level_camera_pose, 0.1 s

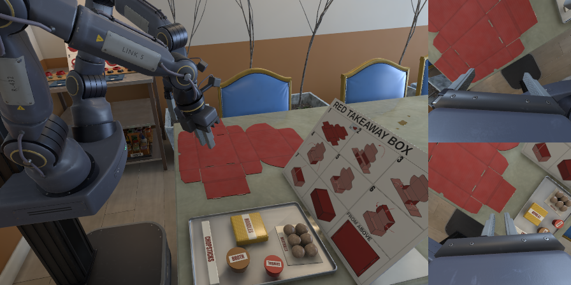R -38 365 595, 22 96 19, 74 -4 -67, 20. L -114 335 775, 5 100 4, -51 6 -86, 110. Base. Camera 571, -3 52 85, 100 5 0
R490591399522596519574496433020 L472584444505600504449506414110 B500500500

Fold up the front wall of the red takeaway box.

R496598414525593526585492448000 L470591450507600504435508424110
